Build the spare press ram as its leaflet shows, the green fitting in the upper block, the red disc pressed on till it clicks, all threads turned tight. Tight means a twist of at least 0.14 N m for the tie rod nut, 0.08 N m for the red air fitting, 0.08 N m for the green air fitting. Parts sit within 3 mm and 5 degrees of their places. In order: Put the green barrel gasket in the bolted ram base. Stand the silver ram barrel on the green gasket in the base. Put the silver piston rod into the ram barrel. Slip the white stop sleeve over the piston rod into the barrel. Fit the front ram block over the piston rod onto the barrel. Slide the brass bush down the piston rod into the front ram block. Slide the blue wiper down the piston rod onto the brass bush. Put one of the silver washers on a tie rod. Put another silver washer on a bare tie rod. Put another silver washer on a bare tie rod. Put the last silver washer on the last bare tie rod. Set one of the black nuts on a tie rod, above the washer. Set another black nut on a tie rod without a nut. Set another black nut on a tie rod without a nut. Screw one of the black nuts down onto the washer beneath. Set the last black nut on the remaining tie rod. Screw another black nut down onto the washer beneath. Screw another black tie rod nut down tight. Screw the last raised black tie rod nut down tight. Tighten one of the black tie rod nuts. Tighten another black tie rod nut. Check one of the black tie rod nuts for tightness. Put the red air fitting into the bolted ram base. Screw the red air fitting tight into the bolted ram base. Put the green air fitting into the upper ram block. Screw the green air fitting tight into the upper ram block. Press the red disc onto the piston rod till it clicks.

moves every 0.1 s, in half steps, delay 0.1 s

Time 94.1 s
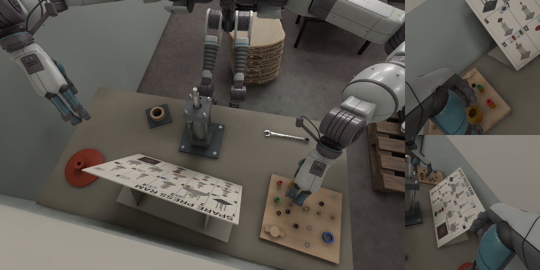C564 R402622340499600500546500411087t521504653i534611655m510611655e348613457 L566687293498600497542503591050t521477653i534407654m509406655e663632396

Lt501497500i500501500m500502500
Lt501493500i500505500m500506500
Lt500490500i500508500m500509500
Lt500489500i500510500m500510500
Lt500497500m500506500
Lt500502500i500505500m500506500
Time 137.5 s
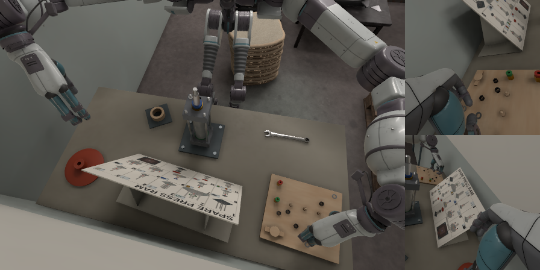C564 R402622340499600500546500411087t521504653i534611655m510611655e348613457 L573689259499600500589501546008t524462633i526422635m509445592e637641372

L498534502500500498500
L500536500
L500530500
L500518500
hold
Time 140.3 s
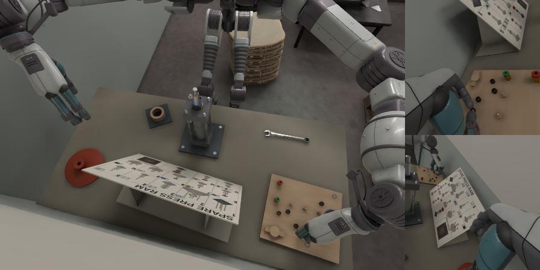C564 R402622340499600500546500411087t521504653i534611655m510611655e348613457 L571689261500600500589500545000t524457634i527428636m509445586e637642372

L433448555500514500500e509480504
L426444562500516500500e508474501
L424442561502516500500
L424446561502516500500
L424444561502518500500
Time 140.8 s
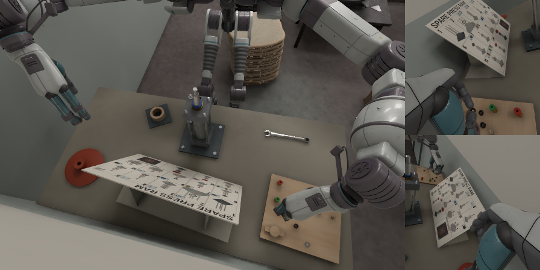C564 R402622341500600500546500411087t521504653i534611655m510611655e348614457 L554676275501600500594499533000t524457634i527428636m509445586e639637373

L424446561502518500500
L424444561502516500500e488478490
L424444561502516502500e484476487
L426442562502516500500
L424444561502516500500
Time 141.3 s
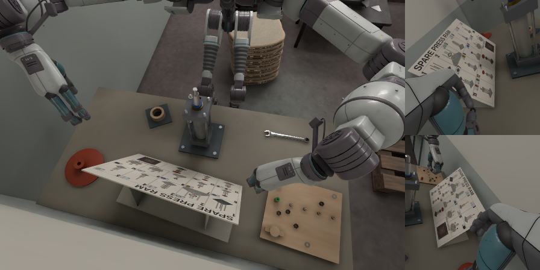C564 R402622340500600500546500411087t521504653i534611655m510611655e348613457 L534662292501600499598499519000t524457634i527428636m509445586e636632371

L424444561502516500500
L424446561502516500500e467476478
L424444561502516500500e465472477
L426444562502516500500e462474477
L426446562502518500500e458476476
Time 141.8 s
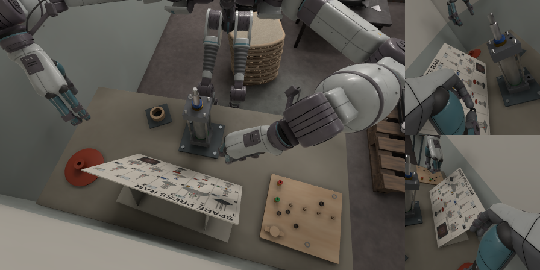C564 R402622340499600500546500411087t521504653i534611655m510611655e348613457 L515647308501600500600499504000t524457634i527428636m509445586e628626365

L424446559500518500500e454474475
L424446561500516500500e448472474
L423450563502516500500e447472476
L421454565502516500500
L422476563502516500500
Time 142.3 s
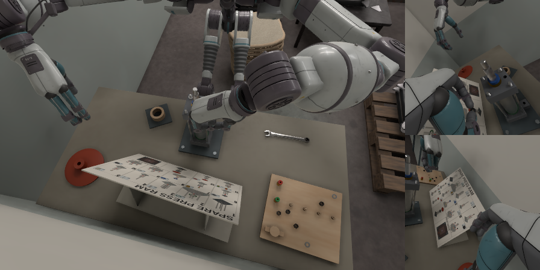C564 R402622340499600500546500411087t521504653i534611655m510611655e348613457 L495633324501600500599499489000t524457634i527428636m509445586e616619359

L426504560500516502500
L440524548500514502500
L462528532502510500500e477510492
L481520517
hold
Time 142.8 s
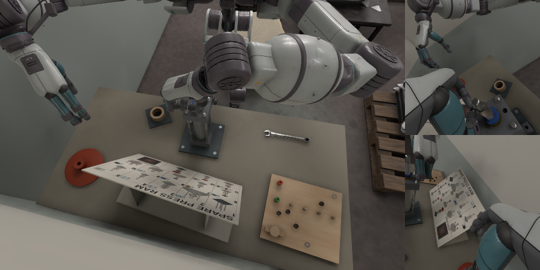C564 R402622340500600500546500411087t521504653i534611655m510611655e348613457 L479633338501600500597499477000t524457634i527428636m509445586e603619354

L500502502500500502500
L500500500
hold
L498502500
L498506498
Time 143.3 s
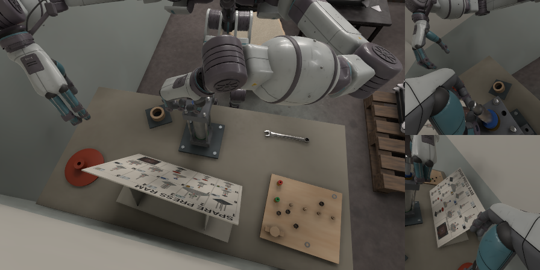C564 R402622340499600500546500411087t521504653i534611655m510611655e348613457 L478635339501600500597500476000t524457634i527428636m509445586e603620354

L498510498
L498512500
L500510500
L500510500
L500510500
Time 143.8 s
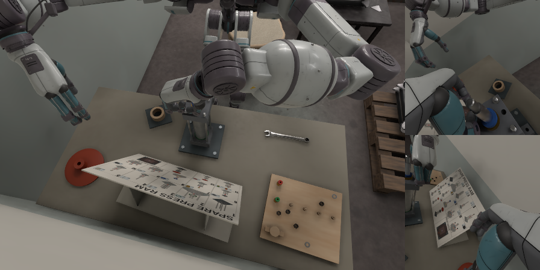C564 R402622340499600500546500411087t521504653i534611655m510611655e348613457 L477637339501600500597500476000t524457634i527428636m509445586e603621354

L500510500
L500506500
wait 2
Lm500500499
Lt500499500i500501500m500500499
Lt500501500i500499500m500500501
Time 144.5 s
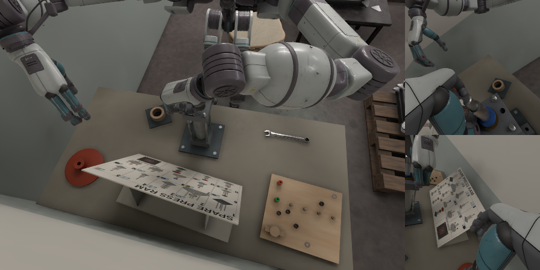C564 R402622340499600500546500411087t521504653i534611655m510611655e348613457 L477639339500600500597500476000t524457634i527428636m509445586e604622354

Lm500500501
Lt500502500i500498500
Lt500503500i499496500m500500502
Lt500504500i499495500m500500504
Lm500500505
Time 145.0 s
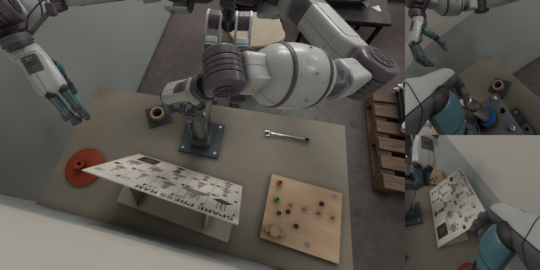C564 R402622340499600500546500411087t521504653i534611655m510611655e348613457 L477639339500600500597500476003t524459634i527426636m509445587e604622354

hold
Lm500500502
hold
Lm500500501
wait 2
L500484500
L502466498
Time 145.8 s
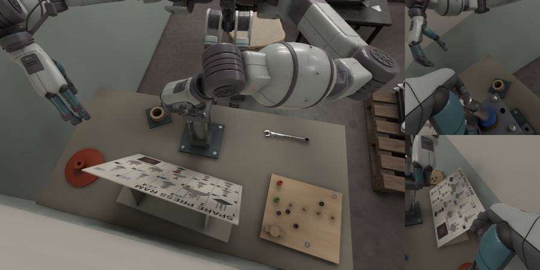C564 R402622340499600500546500411087t521504653i534611655m510611655e348613457 L477638339501600500597500476008t524462634i526422636m509446593e604622354

L507458493500498500500
L517462485500496500500
L537476464500492500500
L557492443500488500500e538496513
L572516430500484500500e550508517
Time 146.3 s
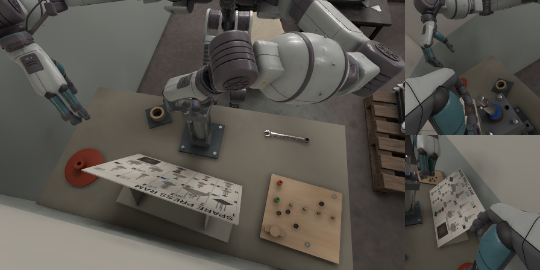C564 R402622341500600500546500411087t521504653i534611655m510611655e348613457 L483630333500600500598500480008t524462634i526422636m509446593e605618355

L574530426500484500500e551516519
L574540426500484500500e551520521
L572542428500484500500
L572546430500484500500
L572546430498484500500
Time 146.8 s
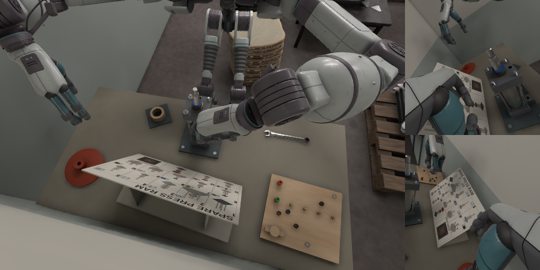C564 R402622340499600500546500411087t521504653i534611655m510611655e348613457 L501639314500600501600500495008t524462634i526422636m509446593e618623360

L574546428498482500500e537516519
L574544428498484500500e535510519
L572544428500484500500
L572546428500484500500
L572546428498484500500
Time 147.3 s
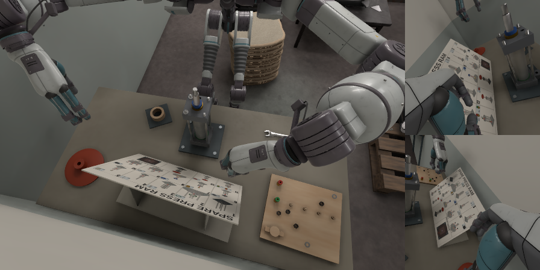C564 R402622341499600500546500411087t521504653i534611655m510611655e348614457 L520651296499600501600501509008t524462634i526422636m509446593e626628364

L574546430498484498500
L572548430498482498500e513512508
L570550429498482500500e511512508
L569554431498484500500e507514505
L569556431498486500500e502516502
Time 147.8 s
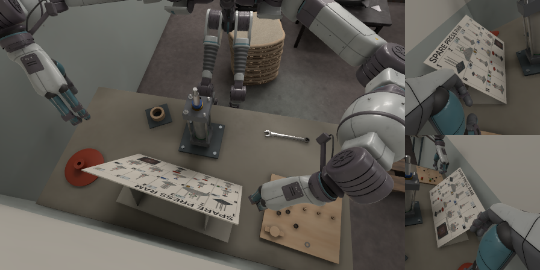C564 R402622340499600500546500411087t521504653i534611655m510611655e348614457 L539663277499600501597500524008t524462634i526422636m509446593e630632366

L567556431498486500500
L567556433498484500500
L567558435498484500500
L565556434498484500500
L562552436498486498500e477510490
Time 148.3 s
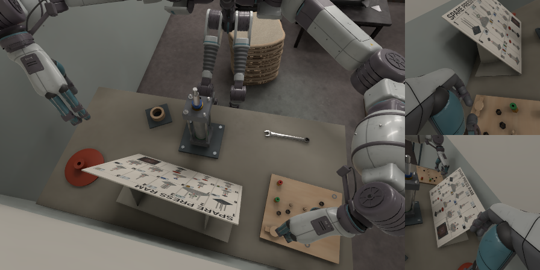C564 R402622340499600500546500411087t521504653i534611655m510611655e348614457 L557678259499600501593501537008t524462634i526422636m509446593e628637366

L557550441498486498500e476506487
L543536455498490500500
L528526470498492500500
L513510484
hold
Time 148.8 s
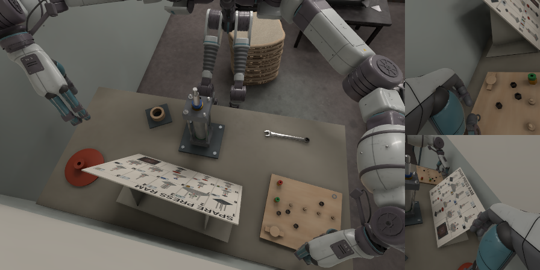C564 R402622340499600500546500411087t521504653i534611655m510611655e348613457 L568688247499600501589501546008t524462634i526422636m509446593e622640363

hold
hold
L500504500
L500518500
L500532500500500498500
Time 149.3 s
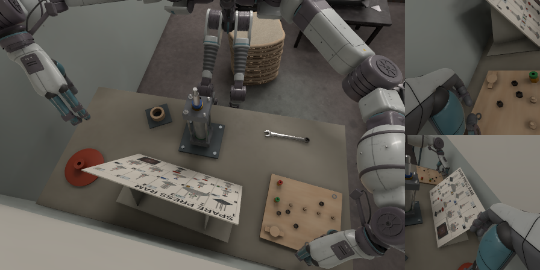C564 R402622340499600500546500411087t521504653i534611655m510611655e348613457 L569689247499600500589501546008t524462634i526422636m509446593e622640363

L500538500
L500534500
L500522500
L500512500
L502508500
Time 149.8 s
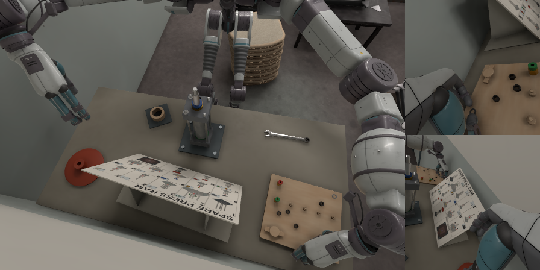C564 R402622341499600500546500411087t521504653i534611655m510611655e348613457 L568696247500600500589500546008t524462634i526422635m509446593e621643363

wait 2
Lt500498500i500501501
L502506500t500495500i501504501
hold
Lt500496500i500504501
Lt500497500i500504501
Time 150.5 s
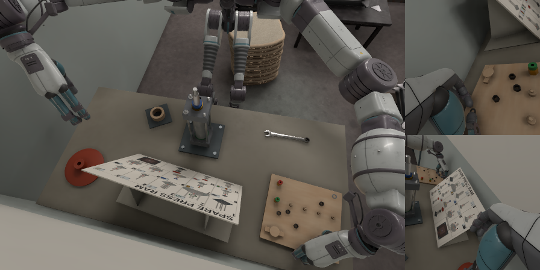C564 R402622341500600500546500411087t521504653i534611655m510611655e348614457 L568696247500600500589500546002t524458634i527426635m509446593e621644363

Lt500497500i500504501
Lt500500499i500501500
Lt500499498i500501499m500500497
Lt500497498i500503499m500501496
hold
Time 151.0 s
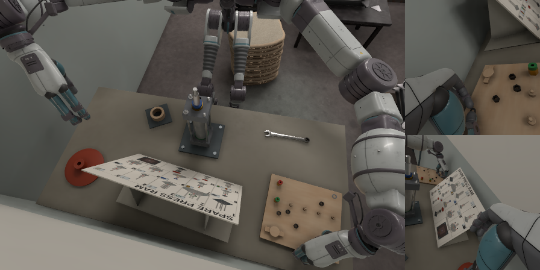C564 R402622341500600500546500411087t521504653i534611655m510611655e348614457 L568696247500600500589500546000t524457634i527428635m509445592e621644363

Lm500500496
hold
L502506500
L500500500
L502490500
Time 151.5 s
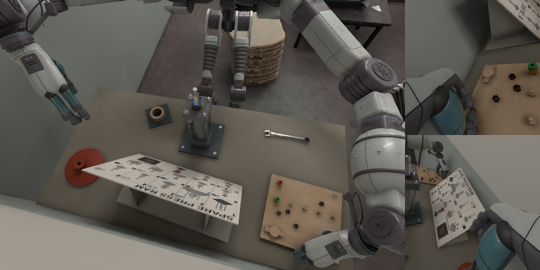C564 R402622341500600500546500411087t521504653i534611655m510611655e348614457 L568696247500600500589500546000t524457634i527428635m509446586e621644363

L500480502
L494470509
L487466518
L472464533
L455460549
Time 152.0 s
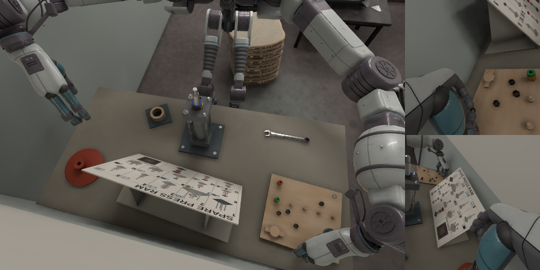C564 R402622340500600500546500411087t521504653i534611655m510611655e348613457 L567690249500600500589500546000t524457634i527428636m509446586e624642364

L444454563500498500500e544484524
L438448572e544480524
L435448578e537480521
L433448577
L432446573502498502500
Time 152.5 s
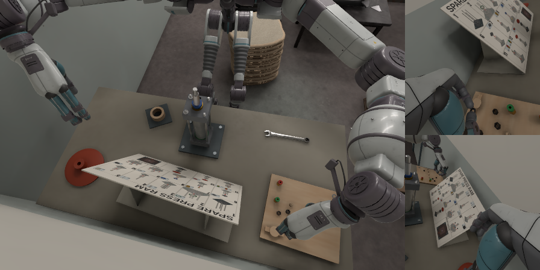C564 R402622341500600500546500411087t521504653i534611655m510611655e348614457 L553678265501600500588499547000t524457634i527428636m509446586e634638370

L434448573
L433448575502498500500
L433446575e508474503
L433446575e504472501
L433448575502500500500e497474495
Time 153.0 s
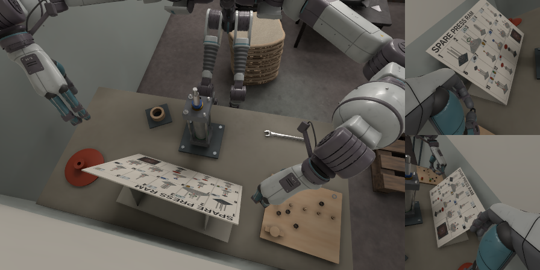C564 R402622340500600500546500411087t521504653i534611655m510611655e348613457 L536664285501600500587499549000t524457634i527428636m509446586e638633372

L433448575502498500500e491480492
L434448573e491476492
L434446573
L435448576502498500500
L433446575
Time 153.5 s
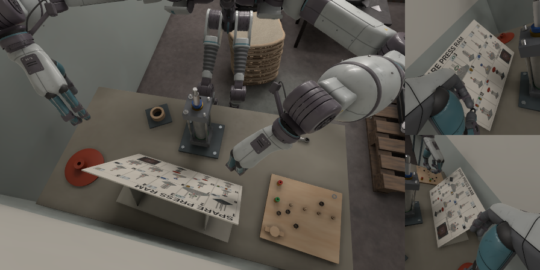C564 R402622340500600500546500411087t521504653i534611655m510611655e348613457 L519651304501600500587499550000t524457634i527428636m509446586e636626370

L433448575e475466483
L434448573
L434448573500498500500
L436456572
L441466567
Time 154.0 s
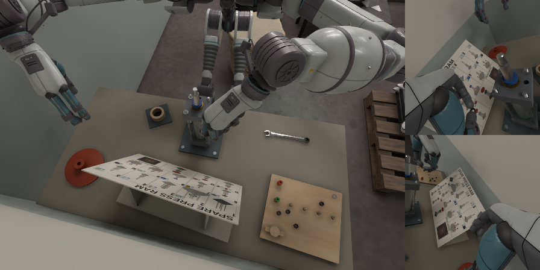C564 R402622340499600500546500411087t521504653i534611655m510611655e348613457 L502637324501600500586499551000t524457634i527428636m509446586e629618366

L459492549
L474510530
L490514512
Le500498500
hold
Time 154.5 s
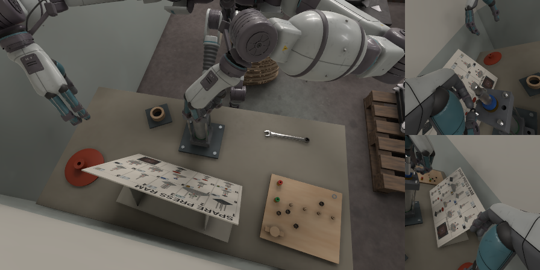C564 R402622340500600500546500411087t521504653i534611655m510611655e348613457 L493635335501600500586499552000t524457634i527428636m509446586e623616362

hold
hold
L498502500497500504500
L498506500495500507500
L500508500495500507500
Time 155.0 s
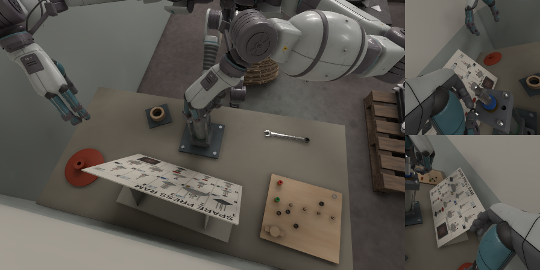C564 R402622340500600500546500411087t521504653i534611655m510611655e348613457 L492635335500600500586500551000t524457634i527428636m509446586e623616363

L500508500
L500510500
L500512500
L500512500
L500512500
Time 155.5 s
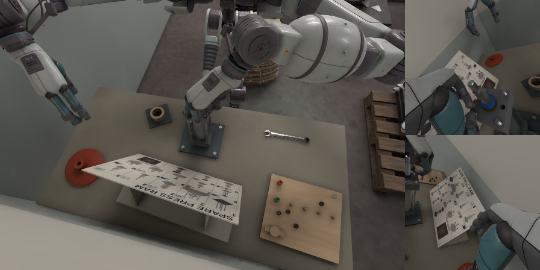C564 R402622340500600500546500411087t521504653i534611655m510611655e348613457 L492637335497600497586504551000t524457634i527428636m509446586e625618364

hold
hold
hold
Lt500498499i500502499m500500499
Lt500499500i500501500m500500499
Lt500501500i500499500m500500501
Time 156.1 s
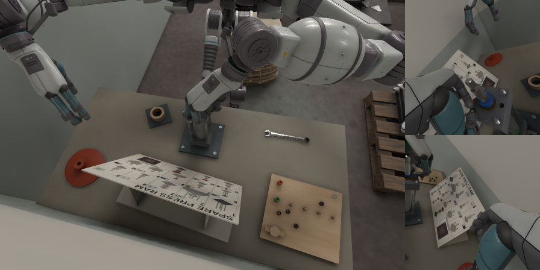C564 R402622340499600500546500411087t521504653i534611655m510611655e348613457 L492638335497600497586504551000t524457634i527428636m509446586e625619364

Lm500500501
Lt500502500i500498500
Lt500504500i499495500m500500503
Lt500504500m500500504
Li500496499m500500505
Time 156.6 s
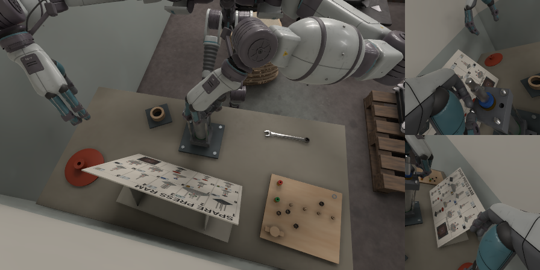C564 R402622340499600500546500411087t521504653i534611655m510611655e348613457 L492638335497600497586504551003t524459634i527425636m509446587e625619364

hold
hold
Lm500500501
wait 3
L500484500
L502466500
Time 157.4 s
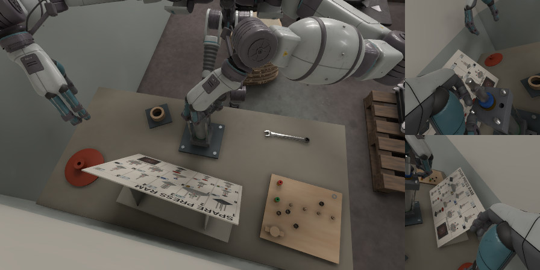C564 R402622340499600500546500411087t521504653i534611655m510611655e348613457 L492638335497600497586504551008t524462634i527421635m509446592e625619364

L509456497500496500500
L520464491500492498500
L545486478500482498500
L569514468500472500500e548502529
L586538461500466500500e566512540
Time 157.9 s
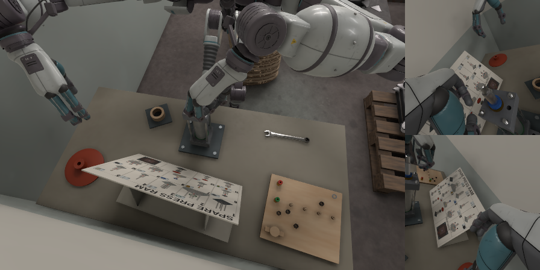C564 R402622341500600500546500411087t521504653i534611655m510611655e348613457 L497631333498600497582503557008t524462634i527421635m509446592e627615365

L591546460502464500500e564518542
L591550460502464500500e561520544
L591552460500464498500e557522543
L591552458500464498500e551520542
L591552458500464498500e547518541
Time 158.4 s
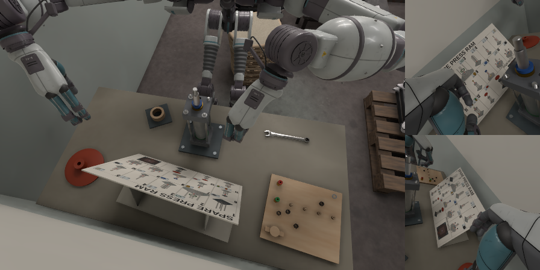C564 R402622340500600500546500411087t521504653i534611655m510611655e348614457 L520642322499600498560503580008t524462634i527421635m509446592e643620376

L593554460500464498500e543518540
L591552460500464498500e538516537
L591550460500464498500e536514537
L591552458500462500500
L591552458500462500500
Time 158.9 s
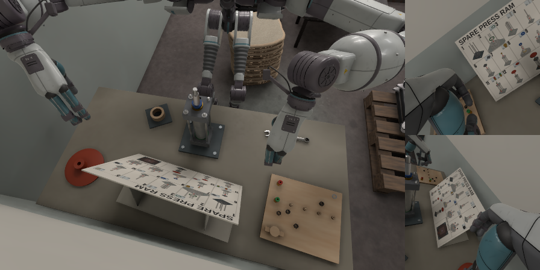C564 R402622340500600500546500411087t521504653i534611655m510611655e348613457 L544656311500600499531501595008t524462634i527421635m509446592e654624386

L591552458500464500500
L591552458500464498500
L591552460500464498500e516510521
L591552460500464498500e515506519
L591550458500464500500e515506519
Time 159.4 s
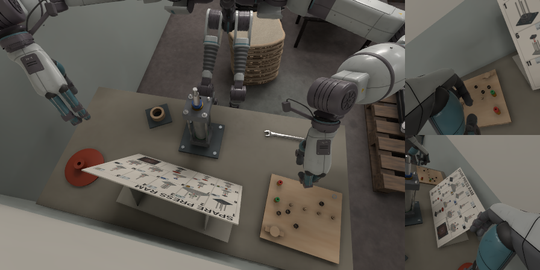C564 R402622340499600500546500411087t521504653i534611655m510611655e348613457 L567669300500600500498500600008t524462634i527421635m509446592e661629394

L591552458500464500500
L591552460500464500500
L586550461500464498500
L578544463500468498500
L558534472498476498500
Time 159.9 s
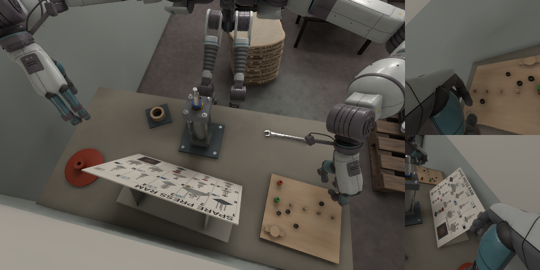C564 R402622340499600500546500411087t521504653i534611655m510611655e348614457 L591683289499600501466499594008t524462634i527421635m509446592e664632397

L540524481498484498500
L520510491498492500500
L507502497
L500500500
L498500500500500498500
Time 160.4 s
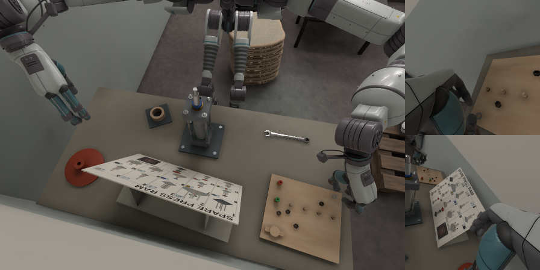C564 R402622340499600500546500411087t521504653i534611655m510611655e348614457 L600688285499600501454499589008t524462634i527421635m509446592e664634397

hold
L500500500
L500502500
L500516500
L500532498
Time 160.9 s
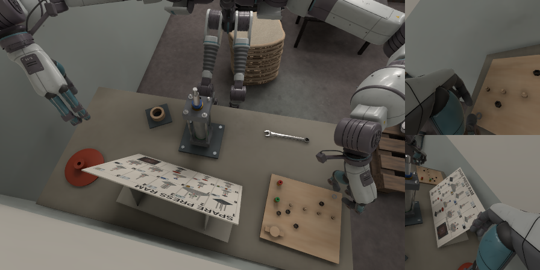C564 R402622340499600500546500411087t521504653i534611655m510611655e348614457 L600688285500600501454499589008t524462634i527421635m509446592e663634397

L500540498
L500536500
L500522500500500502500
L500512500
Lt501500500
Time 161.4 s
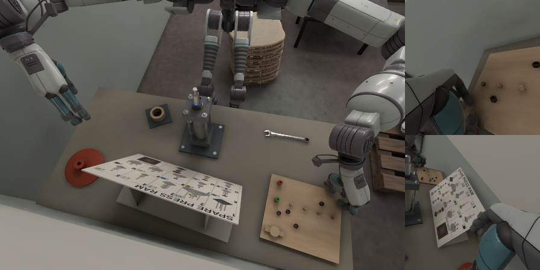C564 R402622340499600500546500411087t521504653i534611655m510611655e348614457 L600696285500600501454499589008t523462633i527422635m509446592e663637397

Li499500501
L500506500
Lt501499500
Lt500495500i500504501
hold
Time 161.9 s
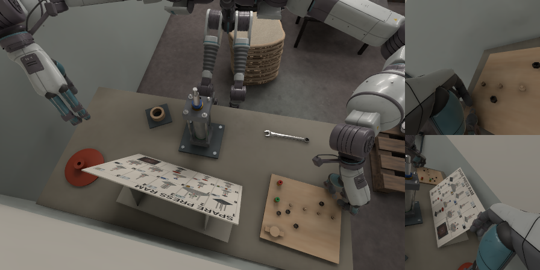C564 R402622341500600500546500411087t521504653i534611655m510611655e348614457 L600696285499600500454499589007t524461633i526422634m509446592e663637397

hold
Lt500497500i500504501
Li500504501
L500504502t500497500i500504501
Lt500501499i500500501
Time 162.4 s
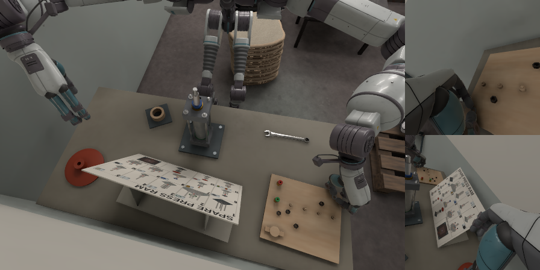C564 R402622341500600500546500411087t521504653i534611655m510611655e348614457 L600696284499600500454499589000t524456634i527428635m509446592e663637397

Lt500499498i500501499m500500498
Lm500500496
Lt500497500i500502500
Lm500500496
Lm500500497
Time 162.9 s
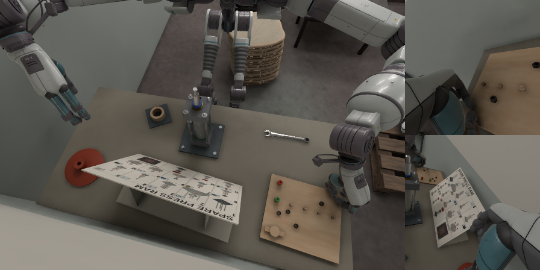C564 R402622340499600500546500411087t521504653i534611655m510611655e348614457 L600696285499600500454499589000t524457633i527428635m509446589e663637397

L500500500500500500500
L500492500t501498499
L498482502
L493472505
L484468511500502500500
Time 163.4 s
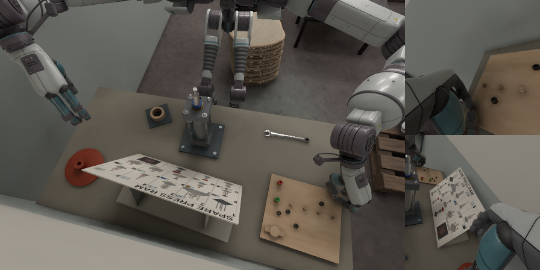C564 R402622340499600500546500411087t521504653i534611655m510611655e348614457 L600693285499600500454499589000t524456634i527428636m509446586e663636397

L465466522500504500500
L447464533500506500500
L432458540500510500500
L422452547502510500500e492484486
L418450550502510500500e485482479
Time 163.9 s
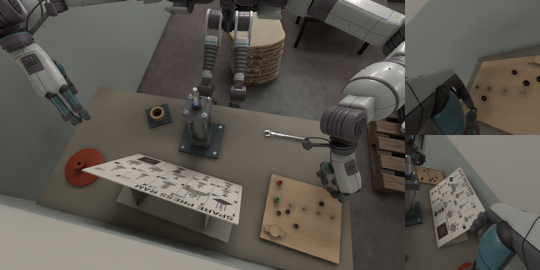C564 R402622340499600500546500411087t521504653i534611655m510611655e348614457 L588683293499600500459500591000t524456634i527428636m509446586e663635397

L415450552502510500500e480484474
L416450550502512500500e477488471
L416450550502510500500e477488469
L418450550502510500500e474486467
L417452552502510500500e470486464
